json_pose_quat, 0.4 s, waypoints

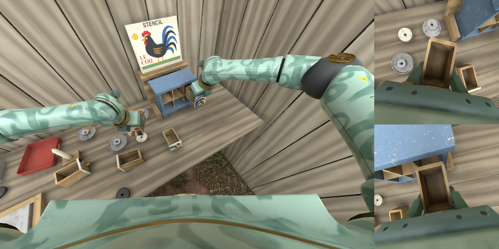R 595 -62 1009, 36 22 -91, 50 -87 -1, 57. L 429 222 1002, 42 1 -91, 1 -100 -1, 57. Base. Camera 110 -1 1454, 56 -1 -83, -2 -100 0
{"right": {"position": [0.595, -0.062, 1.009], "rotation": [0.059, -0.943, -0.252, -0.209], "gripper": 0.057}, "left": {"position": [0.429, 0.222, 1.002], "rotation": [0.004, -0.976, -0.002, -0.216], "gripper": 0.057}, "base": [0.000, 0.000, 0.000]}

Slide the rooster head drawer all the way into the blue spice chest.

{"right": {"position": [0.611, -0.053, 1.010], "rotation": [0.059, -0.943, -0.252, -0.210], "gripper": 0.050}, "left": {"position": [0.428, 0.222, 1.002], "gripper": 0.050}}
